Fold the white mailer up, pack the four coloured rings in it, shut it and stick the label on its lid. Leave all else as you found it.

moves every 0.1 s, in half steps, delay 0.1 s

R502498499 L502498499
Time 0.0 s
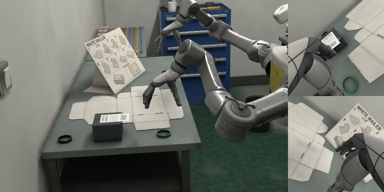C520 R523618737500600500400500506104t509490633i525612635m507613635r489613631e598610792 L509638608500600500600500494104t509510633i525388635m507387635r489387631e563625530

R502496499 L502496499
R502488499e495492498 L502490499e498494501
R504480499e497482499 L502480499e498484501
R504472499e497474499 L504472499e500474500
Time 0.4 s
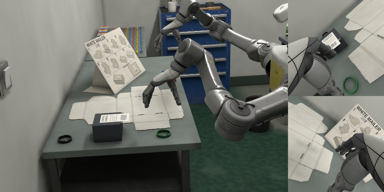C520 R523616737500600500400500506104t509490633i525612635m507613635r489613631e598608792 L508636608500600500600500494104t509510633i525388635m507387635r489387631e562623530

R504464499e495468498 L504464499e500468500
R501454497e495460498 L502454499e499460503
R501448497e494456496 L502450499e497456503
R502448499e494458496 L501448497e497458503
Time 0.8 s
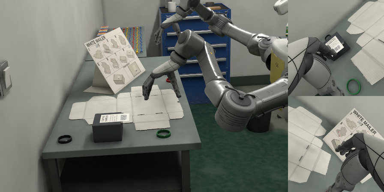C520 R523608737500600500400500506104t509490633i525612635m507613635r489613631e597602792 L509628608500600500600500494104t509510633i525388635m507387635r489387631e562616530

R502456499e495462498 L501454497e497462503
R502460499e496462500 L502458499e498462501
R504456499e497460499 L504456499e498458501
R504458499e497462497 L504458499e498462501
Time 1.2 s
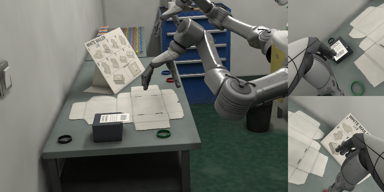C520 R523598737500600500400500506104t509490633i525612635m507613635r489613631e597592792 L508618608500600500600500494104t509510633i525388635m507387635r489387631e562607530

R504464499e495468498 L502466499e499470503
R502462499e495466498 L502464499e499466503
R502460499e495464498 L502460499e499464503
R502460499e497464499 L504460499e499464503
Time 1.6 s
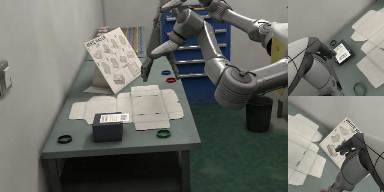C520 R523589737500600500400500506104t509490633i525612635m507613635r489613631e597584792 L508610608500600500600500494104t509510633i525388635m507387635r489387631e562598530

R504464499e497466499 L504464499e498468501
R504464499e496468500 L502464499e499468503
R501456497e495460498 L502456499e497460503
R502456499e495458498 L502456499e499460503
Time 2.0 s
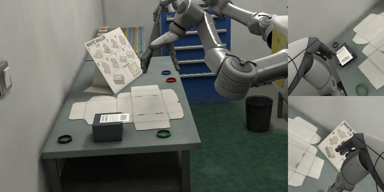C520 R523580737500600500400500506104t509490633i525612635m507613635r489613631e597573792 L508600608500600500600500494104t509510633i525388635m507387635r489387631e562588530

R504458499e497460499 L504458499e498460501
R504458499e497462499 L504458499e498460501
R502456499e495462498 L502458499e499462503
R502458499e495462498 L502458499e499464503
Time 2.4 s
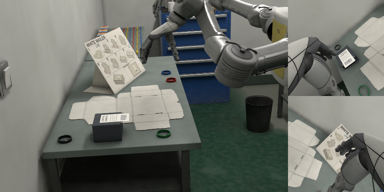C520 R523572737500600500400500506104t509490633i525612635m507613635r489613631e597566792 L509592608500600500600500494104t509510633i525388635m507387635r489387631e562581530

R502458499e495462498 L502458499e499462503
R504458499e495462498 L504458499e499462503
R504456499e495460498 L504456499e499460503
R504456499e495458498 L502456499e499460503
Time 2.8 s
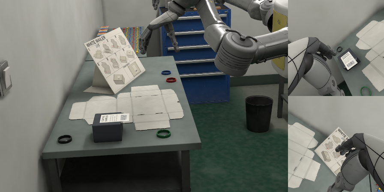C520 R523561737500600500400500506104t509490633i525612635m507613635r489613631e597555792 L509582608500600500600500494104t509510633i525388635m507387635r489387631e562569530

R504456499e497458499 L502458499e498460501
R502462499e497462499 L504462499e500464500
R501470497e497468499 L503470497e500470500
R501480497e497478499 L501478497e498480501
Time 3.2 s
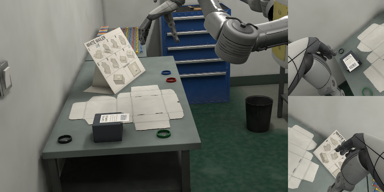C520 R523553737500600500400500506104t509490633i525612635m507613635r489613631e598546792 L509574608500600500600500494104t509510633i525388635m507387635r489387631e563561530

R504488499e496490500 L502488499e499490503
hold
hold
hold
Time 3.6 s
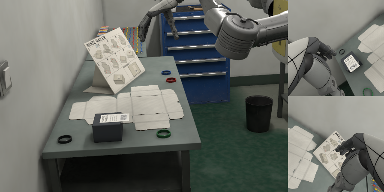C520 R523552737500600500400500506104t509490633i525612635m507613635r489613631e598545792 L508573608500600500600500494104t509510633i525388635m507387635r489387631e563559530

hold
hold
B499496501
B498485505
B496470510
